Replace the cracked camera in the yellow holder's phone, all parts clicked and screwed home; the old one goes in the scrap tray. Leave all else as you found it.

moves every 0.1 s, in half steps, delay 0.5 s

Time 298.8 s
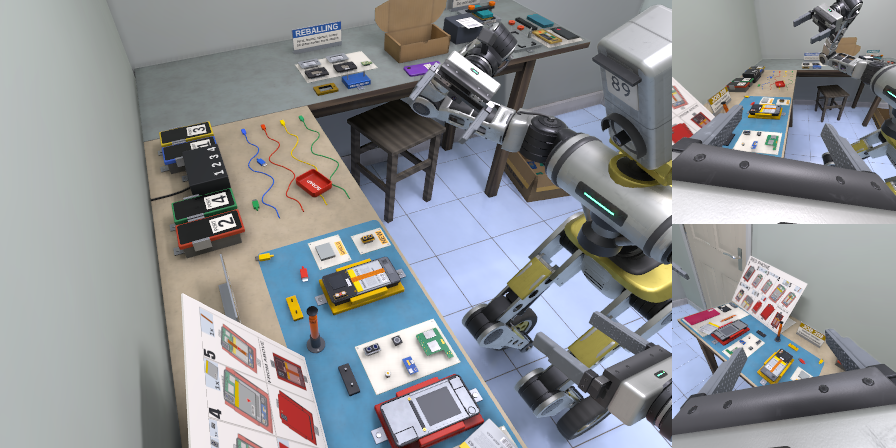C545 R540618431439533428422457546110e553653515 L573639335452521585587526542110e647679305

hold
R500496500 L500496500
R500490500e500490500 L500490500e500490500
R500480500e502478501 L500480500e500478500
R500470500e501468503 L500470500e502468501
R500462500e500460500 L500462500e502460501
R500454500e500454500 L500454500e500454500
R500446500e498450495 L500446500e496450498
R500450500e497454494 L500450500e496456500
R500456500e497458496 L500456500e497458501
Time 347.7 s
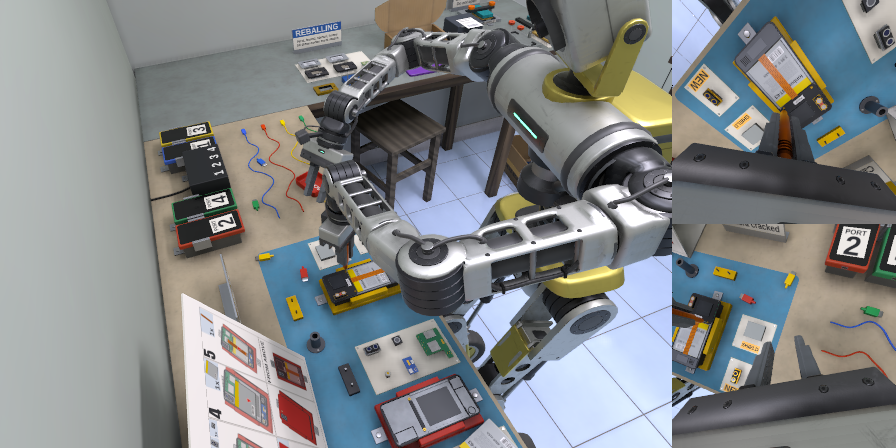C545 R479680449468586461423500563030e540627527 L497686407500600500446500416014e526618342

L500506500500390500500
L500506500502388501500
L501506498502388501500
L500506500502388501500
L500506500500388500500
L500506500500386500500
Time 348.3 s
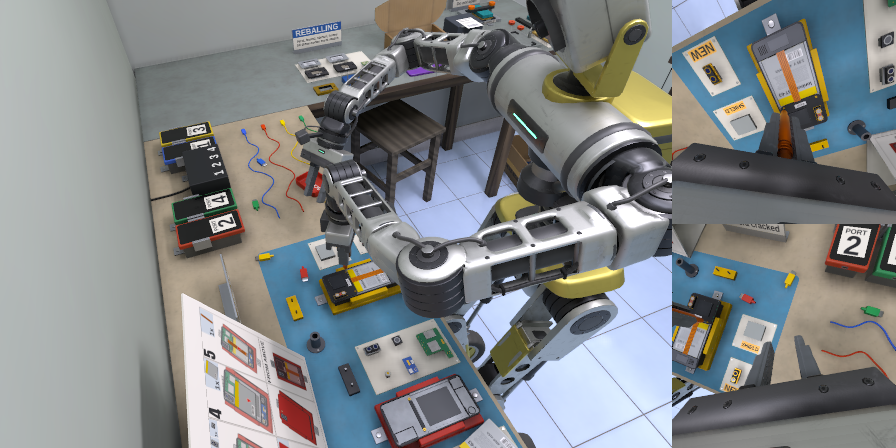C545 R479680449468586461423500563030e540627527 L497686407500600499486499401014e526620342

L500506500500386500500
L500506500502388501500
L500506500502388501500
L500506500500388500500e509526500
L500506500500388500500
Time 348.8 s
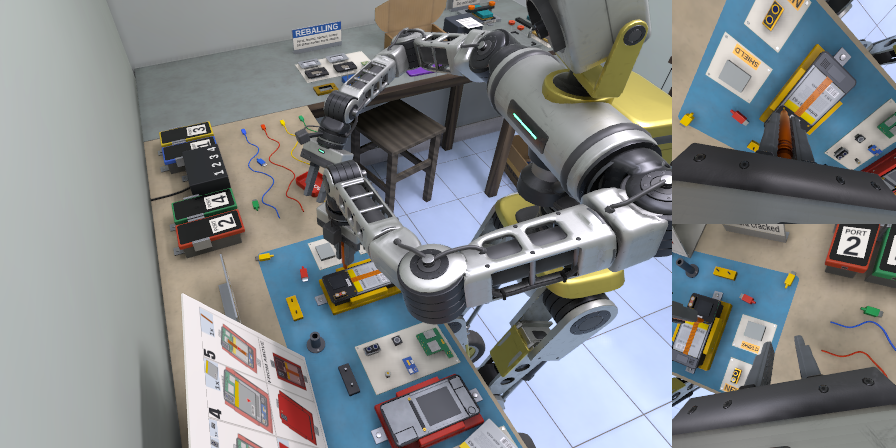C545 R479680449468586461423500563030e540627527 L497686407500600499578500438014e526623342

L500506500500388500500
L500506500502388501500
L500506500502388501500
L500506500500386500500
L500506500500386500500
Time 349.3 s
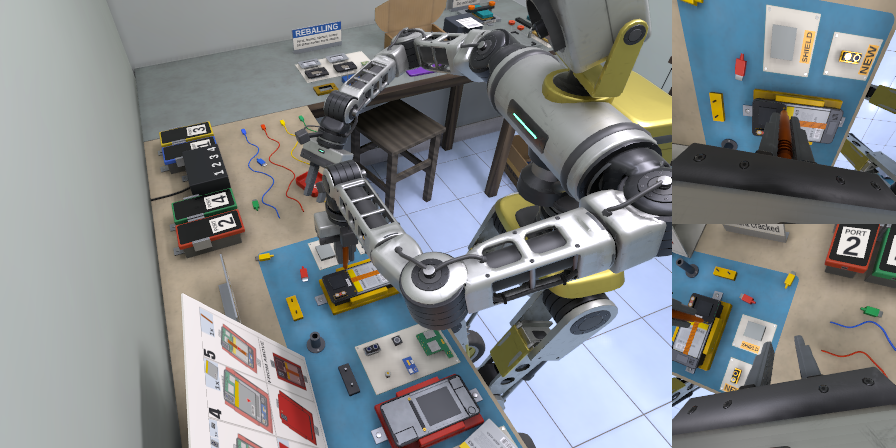C545 R479680449468586461423500563030e540627527 L497686407500600499593500536014e528627342

L500506500500388500500
L500506500500388500500
L500506500500388500500
L500506500500388500500
L500506500500388500500e513530509
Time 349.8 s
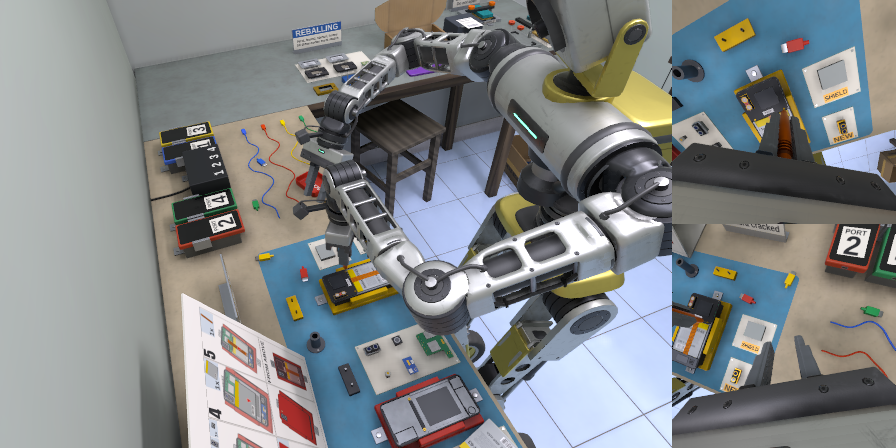C545 R479680449468586461423500563030e540627527 L497686407500600500515500599014e529632343

L500504500500394500500
L500502500500432500500
L500498500500482500500
L500496500502540501500
L500496500502586501500
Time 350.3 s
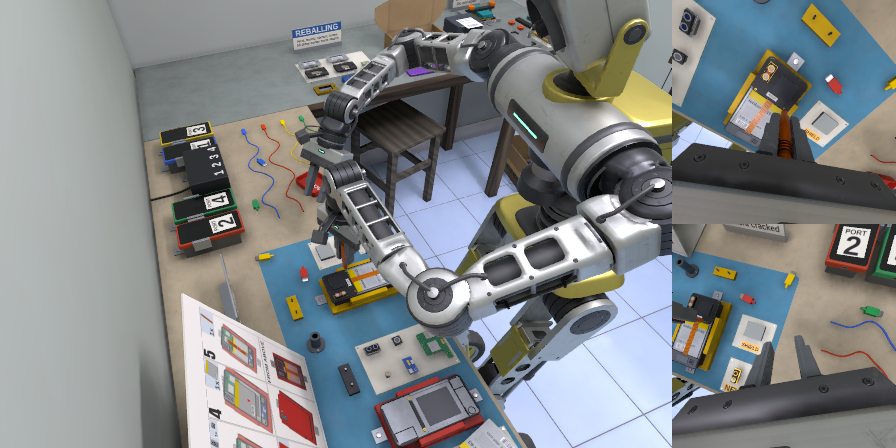C545 R479680449468586461423500563030e540627527 L497686407500600499423500563014e531637344

L500498500500606500500
L500500500500610500500
L501500498500610500500
L500500500500610500500
L500500500500608500500
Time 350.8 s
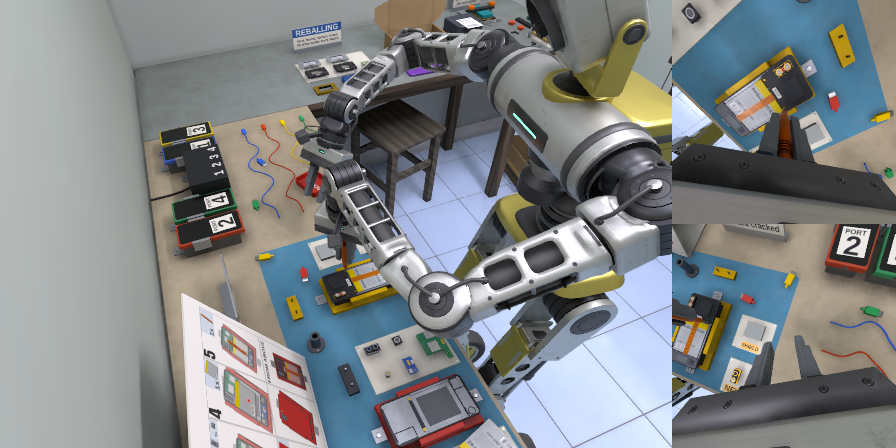C545 R479680449468586461423500563030e540627527 L497686407500600500413500550014e532640345

L500500500500608500500
L498500499500610500500
L500500500500610500500
L500498500500610500500e496488498
L500500500500610500500
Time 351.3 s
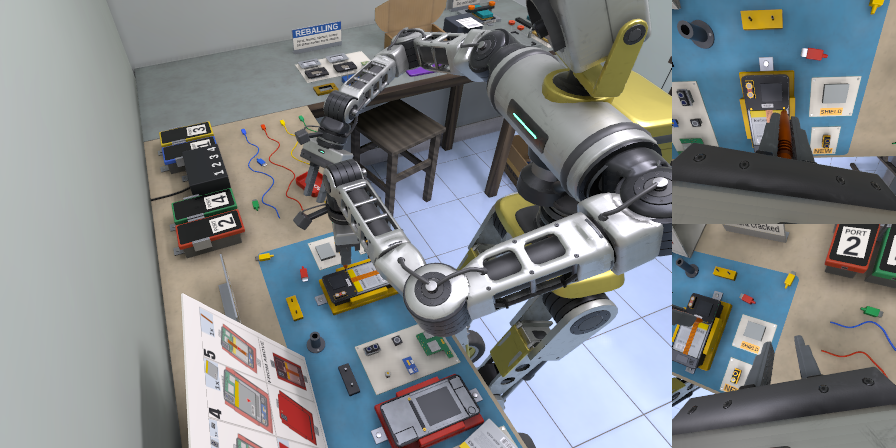C545 R479680449468586461423500563030e540627527 L497686407500600500500500600014e530633343

L500500500500610500500
L500500500500610500500
L500502500500610500500
L500502500500608500500
L500500500500608500500
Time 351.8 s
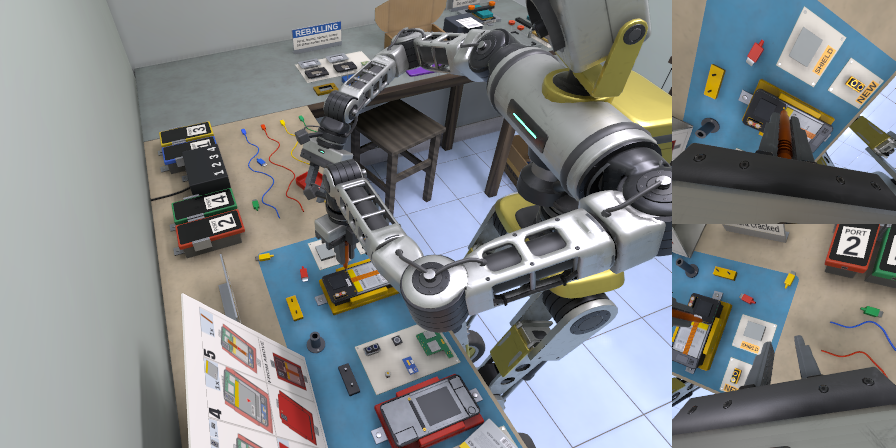C545 R479680449468586461423500563030e540627527 L497686407500600500586500551014e528628342

L500500500500610500500
L500500500500610500500
L500500500500610500500
L500498500500610500500
L500500500498602499500
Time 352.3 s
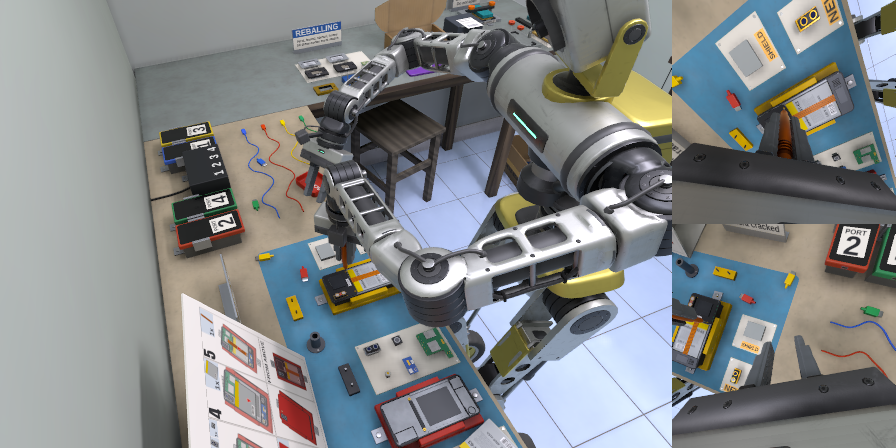C545 R479680449468586461423500563030e540627527 L497686407500600500588500452014e527624342

L499504502498564499500
L499506502500522500500
hold
hold
hold
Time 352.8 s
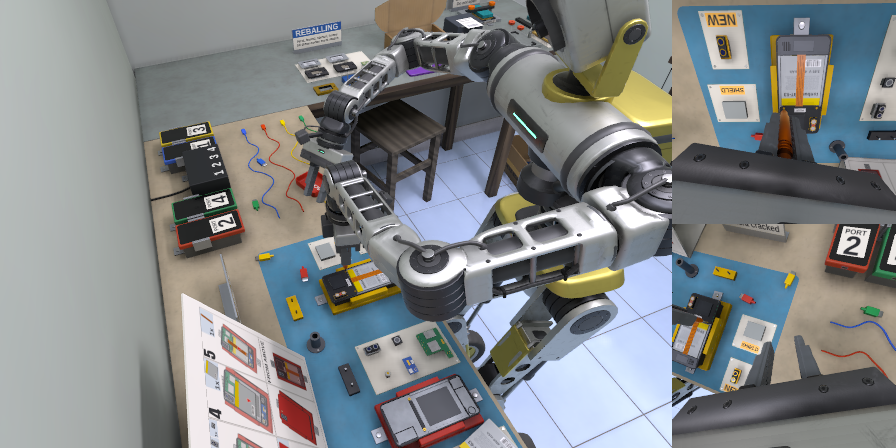C545 R479680449468586461423500563030e540627527 L497686407500600500503500400014e526620341

L500506500500456500500
L500506500500410500500
L500506500502394501500e505524498
L500506500502394501500
L500506500502394501500
L500506500500392500500
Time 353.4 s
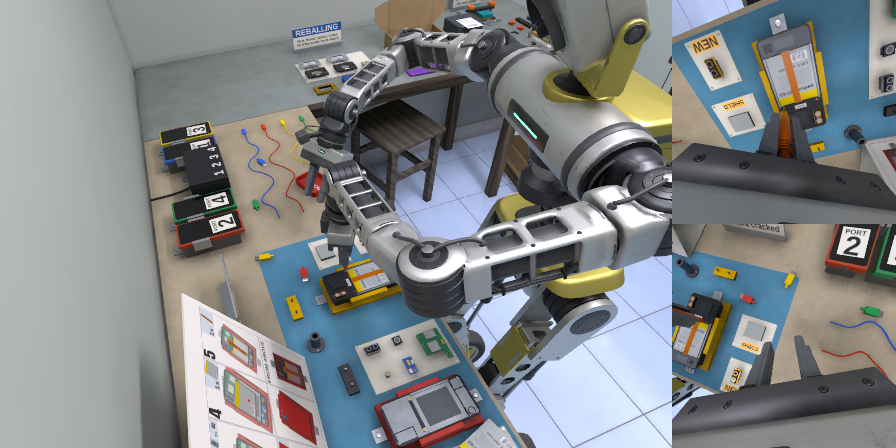C545 R479680449468586461423500563030e540627527 L497686407500600499484499401014e526620342

L500506500500392500500
L500506500502394501500
L501506498502394501500
L500506500502392501500
L500506500500392500500
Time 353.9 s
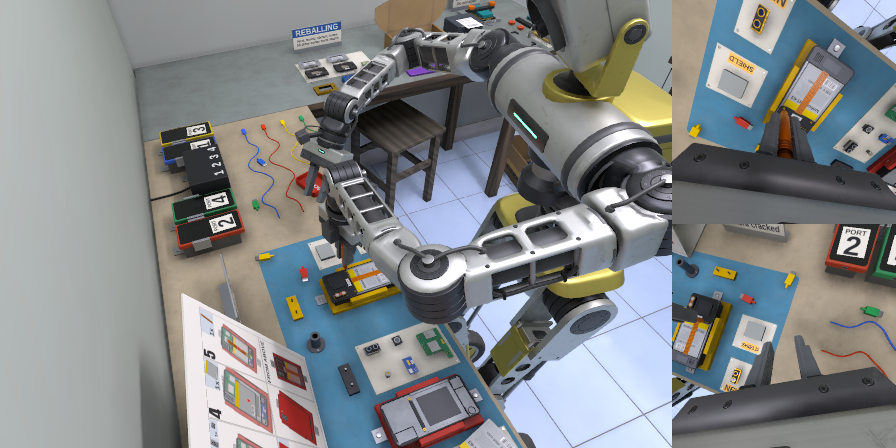C545 R479680449468586461423500563030e540627527 L497686407500600499568500427014e527623342

L500506500500394500500
L500506500500394500500
L500506500500392500500
L500506500502392501500
L500506500502392501500
